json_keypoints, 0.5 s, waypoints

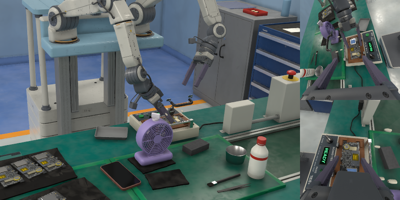R 707 102 834, 0 59 -81, 100 0 0, 72. L 698 214 960, 22 -59 -78, -96 0 -28, 80. Camera 2001 -669 1555, -81 43 -40, 46 89 4
{"right": {"points": [707.0, 31.8, 931.3, 660.8, 102.3, 834.2, 753.1, 102.1, 834.0]}, "left": {"points": [671.3, 284.0, 1053.4, 650.1, 213.7, 946.2, 746.2, 213.7, 973.8]}}

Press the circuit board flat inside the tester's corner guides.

{"right": {"points": [679.2, -29.8, 1018.2, 629.8, 39.9, 920.7, 728.1, 39.7, 920.3]}, "left": {"points": [671.4, 283.8, 1053.7, 650.3, 213.5, 946.5, 746.4, 213.5, 974.2]}}
